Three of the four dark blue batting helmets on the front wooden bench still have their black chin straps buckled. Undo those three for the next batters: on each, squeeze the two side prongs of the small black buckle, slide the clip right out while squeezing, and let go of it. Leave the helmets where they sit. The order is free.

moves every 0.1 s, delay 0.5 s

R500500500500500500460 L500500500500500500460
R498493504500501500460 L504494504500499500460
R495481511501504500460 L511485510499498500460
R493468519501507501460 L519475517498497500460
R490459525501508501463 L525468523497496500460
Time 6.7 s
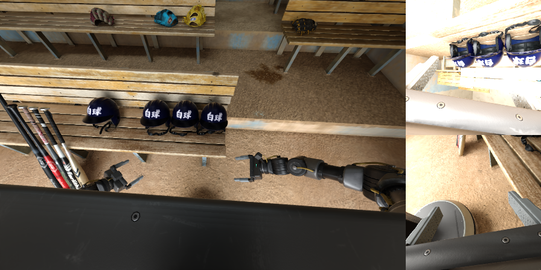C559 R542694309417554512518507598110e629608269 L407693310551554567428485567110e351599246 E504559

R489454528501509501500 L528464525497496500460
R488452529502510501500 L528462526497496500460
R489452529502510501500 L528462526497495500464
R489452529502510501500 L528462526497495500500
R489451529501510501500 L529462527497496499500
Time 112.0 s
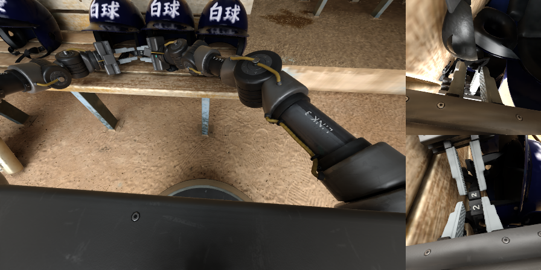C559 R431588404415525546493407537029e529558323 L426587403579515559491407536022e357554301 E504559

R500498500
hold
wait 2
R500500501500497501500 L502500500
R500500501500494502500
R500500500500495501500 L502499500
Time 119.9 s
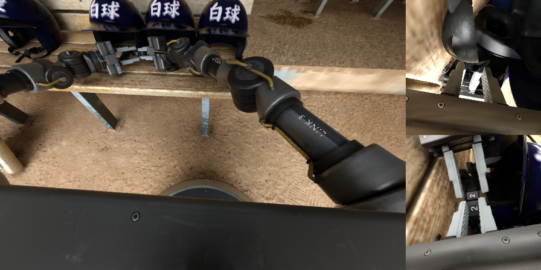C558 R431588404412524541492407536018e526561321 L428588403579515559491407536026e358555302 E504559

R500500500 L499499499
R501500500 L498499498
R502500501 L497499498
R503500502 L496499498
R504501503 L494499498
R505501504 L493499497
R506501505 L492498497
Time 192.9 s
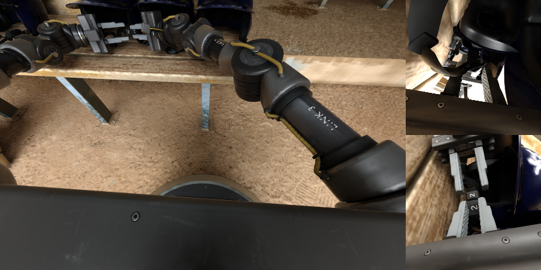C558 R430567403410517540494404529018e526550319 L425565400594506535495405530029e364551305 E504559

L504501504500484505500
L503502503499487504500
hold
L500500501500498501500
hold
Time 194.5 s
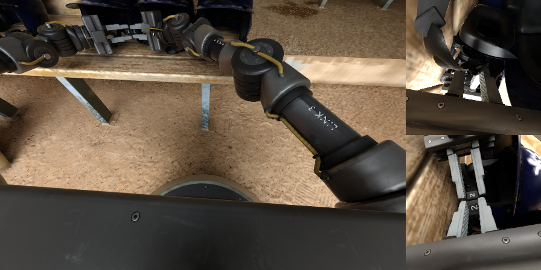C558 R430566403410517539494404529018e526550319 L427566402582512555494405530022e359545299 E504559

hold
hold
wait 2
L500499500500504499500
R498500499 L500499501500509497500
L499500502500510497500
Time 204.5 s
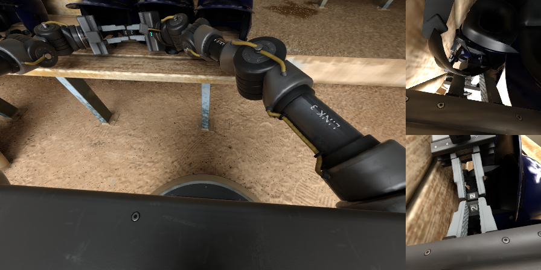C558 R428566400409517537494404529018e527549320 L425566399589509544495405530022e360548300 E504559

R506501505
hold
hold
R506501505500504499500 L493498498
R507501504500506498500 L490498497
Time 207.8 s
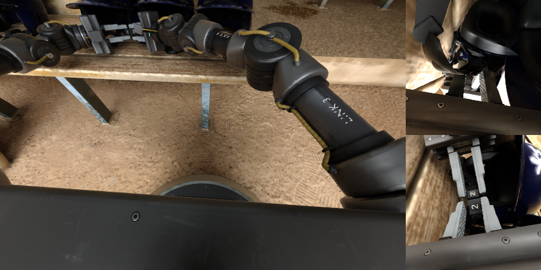C558 R430566402415520549494405529026e532544321 L427566401588509546495405530022e361548301 E504559

R500499501
R500498502
hold
hold
hold
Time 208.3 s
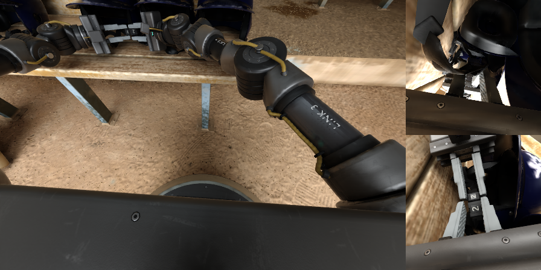C558 R429566401409517538495405530026e528549320 L427566401588509546495405530022e361548301 E504559

hold
hold
R499500499
hold
hold
hold
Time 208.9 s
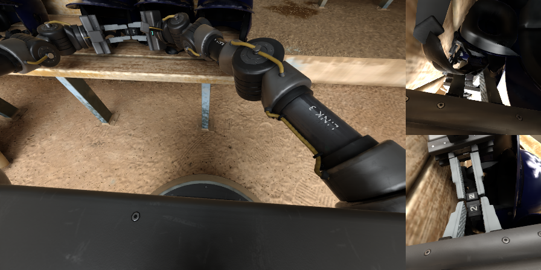C558 R429566402409517538495405530026e527550319 L427566401588509546495405530022e361548301 E504559

R500500500500500500474
hold
hold
hold
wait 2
R502500501 L498499498
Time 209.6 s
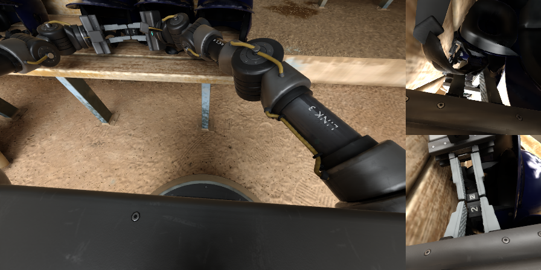C558 R429566402409517538495405530018e526550319 L427566401588509546495405530022e361548301 E504559

R504500502 L496499497
R507500503 L494498497
R509500505 L492498497
R511500507 L489498497
R512501508 L488498497
R513501509 L487498497
L487498498
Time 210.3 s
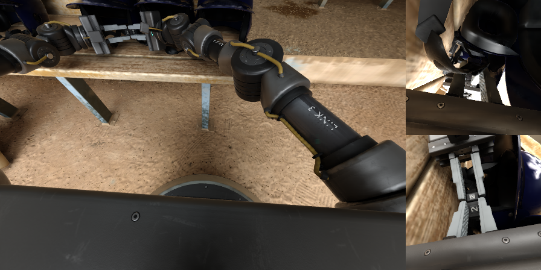C558 R429566401409517537495405530018e526550319 L426566400588509546495405530022e360548301 E504559

R513501510
L487498499
R513501510
hold
hold
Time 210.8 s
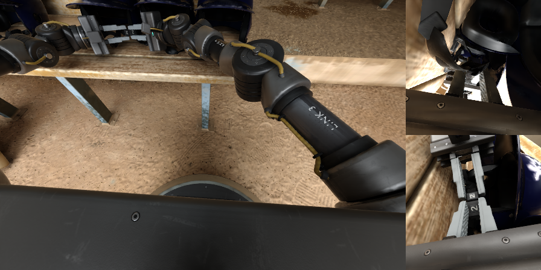C558 R429566400408516535495405530018e527550319 L426566400589509544495405530022e360548301 E504559

hold
hold
R507500507 L494499500
R505500506 L496499501
R503500504 L499499502
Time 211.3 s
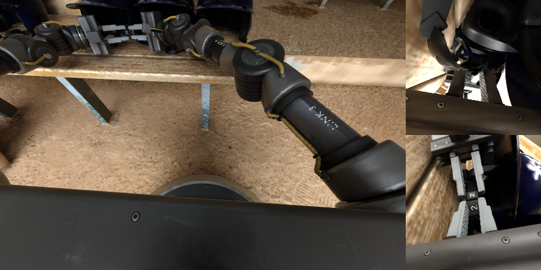C558 R430566401408516535495405530018e527550319 L426566399589509544495405530023e360548300 E504559

R502500503 L500499502
R501500501 L500499501
hold
hold
hold
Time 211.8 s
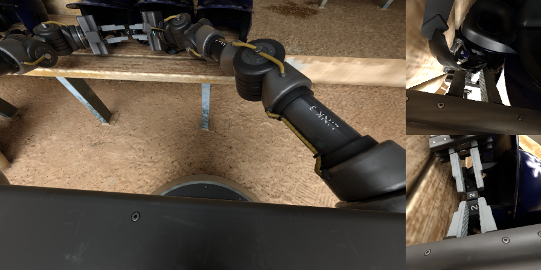C558 R430566402408516537495405530018e527550320 L425566400589509545495405530022e360548300 E504559

hold
L500500500500500500510
L500500500500500500505
hold
hold
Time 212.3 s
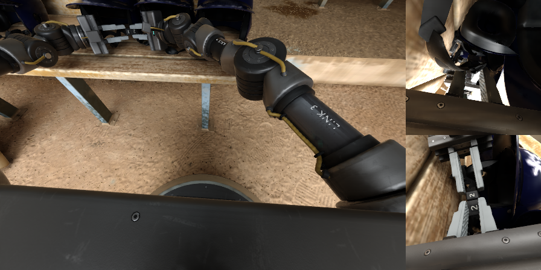C558 R430566402409517538495405530018e528550320 L425566400589509545495405530022e360548300 E504559

R500499500 L501500500
L503500501
L505500502
L504501502
L503500501
hold
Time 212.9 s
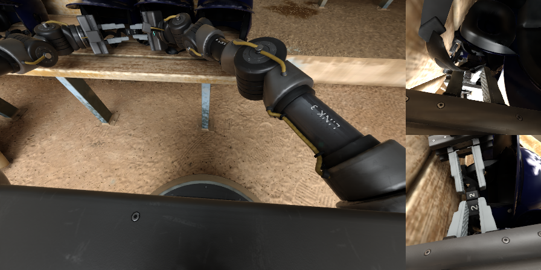C558 R431566402409517538495405530018e528550320 L425566400589509545495405530027e360548301 E504559

hold
L500500500
hold
hold
hold
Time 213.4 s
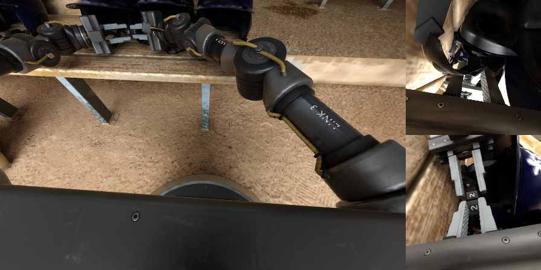C558 R431566402409517538495405530018e528550320 L427566401589509545495405530027e361548301 E504559

L500500500500500500473
hold
hold
hold
hold
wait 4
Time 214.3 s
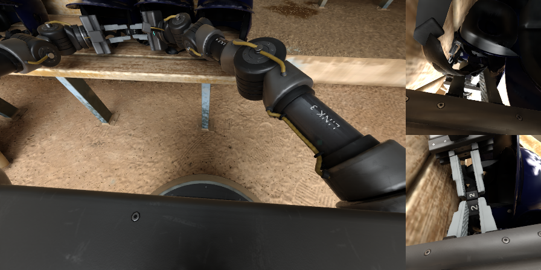C558 R431566402409517538495405530018e528550320 L427566401589509545495405530022e361548302 E504559

hold
R500499500500500500506
hold
hold
L500500499
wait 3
R501500500500500501509
hold
hold
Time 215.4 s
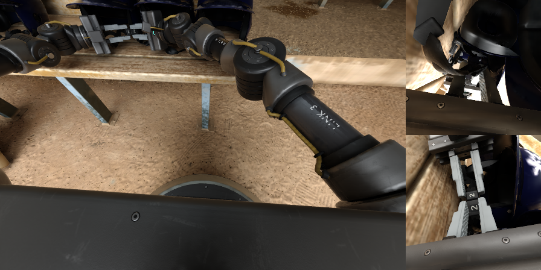C558 R430566402409517538495405530018e527550320 L427566401589509546495405530022e361548301 E504559

R500499501
hold
hold
hold
hold
hold
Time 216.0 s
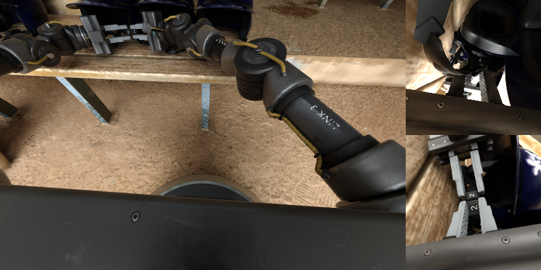C558 R431566402409517538495405530019e527550320 L427566401589509546495405530022e361548301 E504559

R499499501500504499500
R498500502500507498500
hold
R500500501500502499500
hold
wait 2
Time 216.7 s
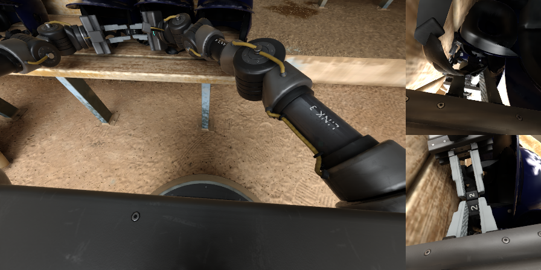C558 R430566402410517540495405530019e528549320 L426566401588509546495405530022e361548301 E504559

R500500500500500500510
R500499500500500500508
hold
hold
R499500500
R499500500
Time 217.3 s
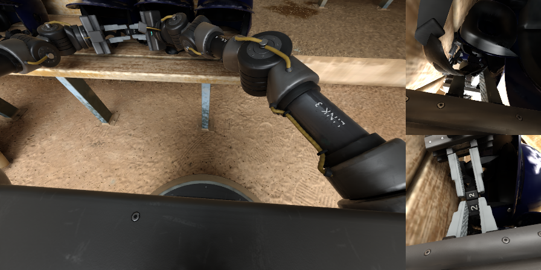C558 R430566403412519543495405530019e529547320 L426566401588509546494405530022e361548301 E504559

hold
R499500499
hold
hold
hold
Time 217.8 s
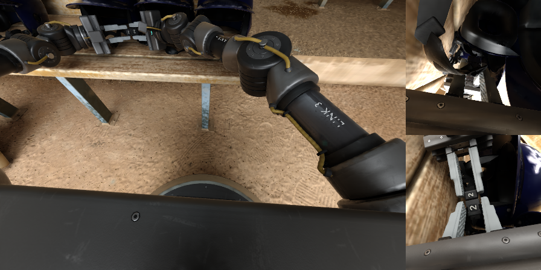C558 R430566403412519544495405530027e529547320 L427566401589509545495405530022e361548301 E504559

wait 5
R501500500
hold
R501500500
hold
hold
R500500500500501500497
hold
R500499500500500500500
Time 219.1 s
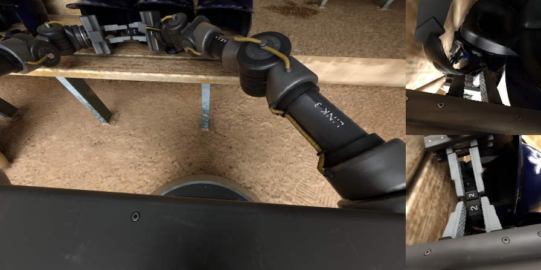C558 R430566403412519544495405530027e529547320 L427566401589509545495405530022e361548301 E504559

R500500500500499500497
hold
hold
hold
hold
hold
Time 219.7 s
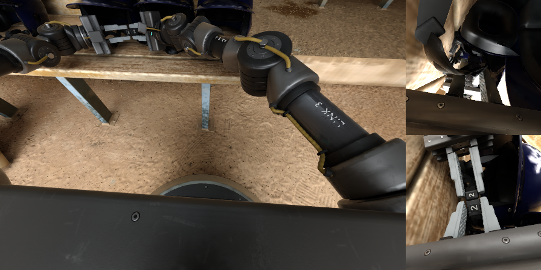C558 R430566403412519544495405531023e529547320 L427566401589509545495405530022e361548301 E504559

hold
R500499500500500500495
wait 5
R500500499500500500504
hold
hold
hold
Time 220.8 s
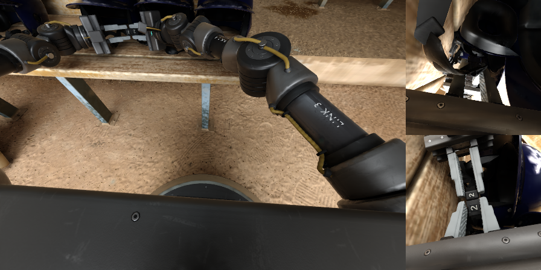C558 R430566403412519544495405530023e529548320 L426566401589509546495405530022e361548301 E504559

R500500500500500500510
R500500500500500500504
hold
R501499500
hold
hold
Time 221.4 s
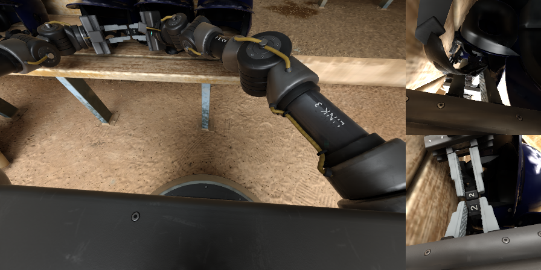C558 R430566403412519544495405530022e529547320 L427566401589509545495405530022e361548301 E504559

hold
hold
hold
R499500499
hold
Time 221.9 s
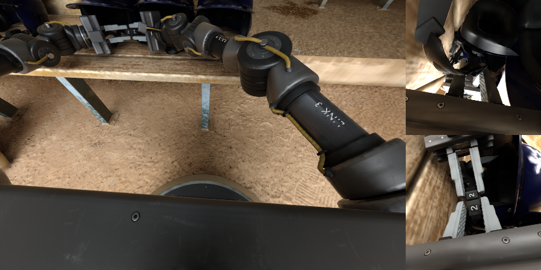C558 R430566403412519544495405531026e529547320 L427566401589509545495405530022e361548301 E504559

hold
hold
R500499500500500500497
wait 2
R500500500500500500497
R500500500500500500497
hold
R500500500500500500497
hold
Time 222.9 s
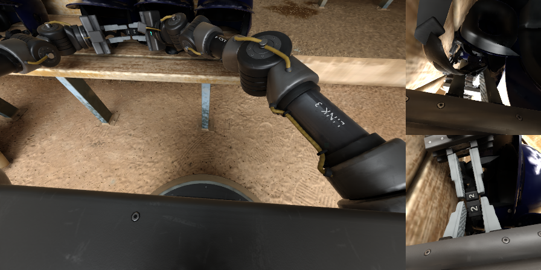C558 R430566402412519544495405531024e529547320 L427566401589509545495405530022e361548301 E504559

R500500500500500500497
hold
R500499500500500500497
hold
hold
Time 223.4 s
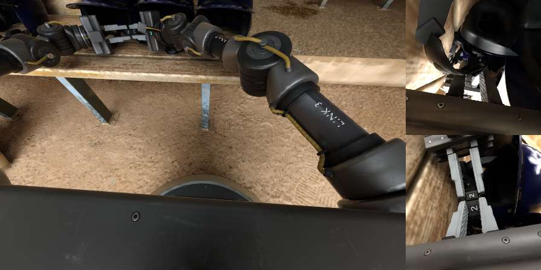C558 R430566402412519544495405531020e529547320 L426566401588509546495405530022e361548301 E504559

R500500500500500500497
hold
hold
hold
hold
R500500500500500500494
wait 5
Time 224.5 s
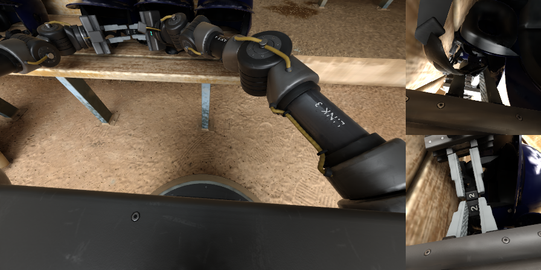C558 R430566402412519544495405531019e529547320 L426566401588509546495405530022e361548301 E504559

hold
R501500501 L499499499
R502500502 L498499499
R504501503 L497499498
R506501504 L497499498
hold
hold
R505500505
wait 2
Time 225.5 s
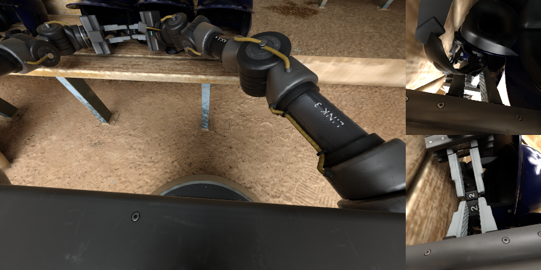C558 R430566402412519543495405531018e529548320 L426566401589510546495405530022e361548301 E504559

R506501506 L495499498
L494499497
R507501507
R508500507 L494498498
R509500507 L494498498
hold
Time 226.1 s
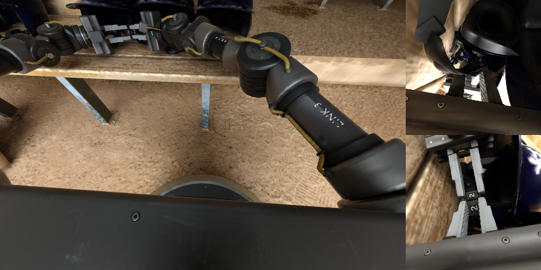C558 R430566402411519542494405531018e529548320 L427566401589510545495405530022e361548301 E504559

hold
hold
R509501507 L492498498
R509501508
R510501508 L492498498
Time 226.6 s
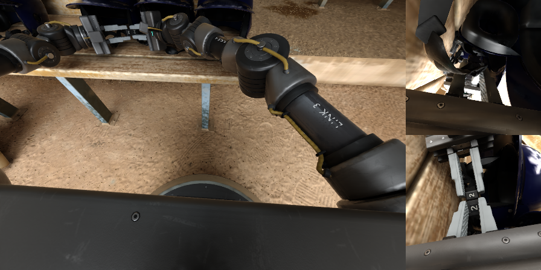C558 R430567402411519542494405531018e529548320 L427566401589510545495405530022e361548301 E504559

L491498497
hold
R510501509 L491498498
hold
hold
hold
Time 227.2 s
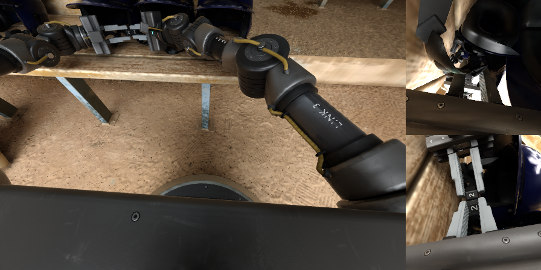C558 R430567402411518541495405531018e529548320 L427566400589510545495405530022e361548301 E504559

R510501508501504499490
hold
hold
R510500508500503499500
hold
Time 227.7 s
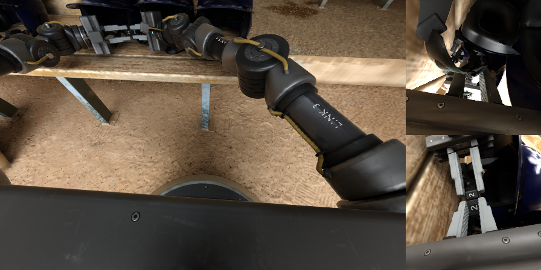C558 R430567402411518541495405531019e529548320 L427566400589510545495405530022e361548301 E504559

hold
hold
R508501507 L492499499
R507500506 L493499500
R505500505 L494499500
R504500504 L495499500
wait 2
R503499502 L497499500
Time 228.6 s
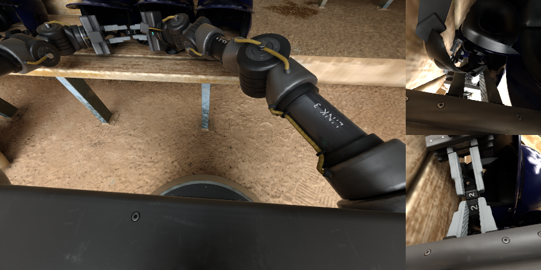C558 R430567402411518542495405530018e529548320 L427566400589509545495405530022e361548301 E504559

R502499500
R502498499 L498499501
R501498498
R501499498 L499500502
hold
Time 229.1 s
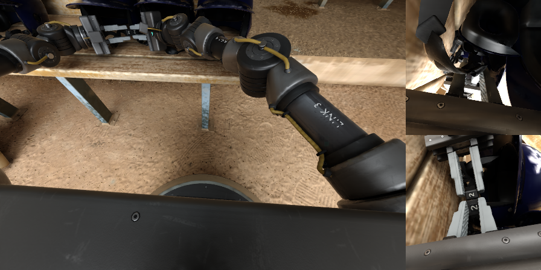C558 R430567403411518543495405530018e529548320 L427566400589509545495405530022e361548301 E504559

R501499498
hold
L498500502
hold
hold
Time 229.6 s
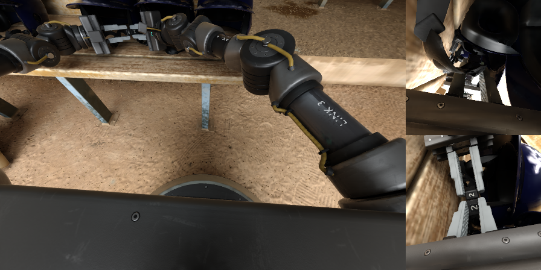C558 R431566402412519544495405530018e531547321 L427566400589509544495405530022e361548301 E504559

L498500502500498500510
L498500502500498500506
hold
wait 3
R499499500500504499500 L501500499
R499499500500510497500 L504499498500501500500
